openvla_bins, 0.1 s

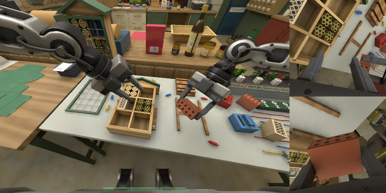R 161 43 355, -45 78 43, 55 62 -56, 74. L -41 -16 343, 55 44 72, 80 -53 -28, 50. Base. Head 0 49. Camera 443, 0 -66 -75

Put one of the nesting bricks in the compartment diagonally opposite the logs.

112 124 130 124 130 140 151 130 128 124 130 133 123 116 128 128 128 128 128
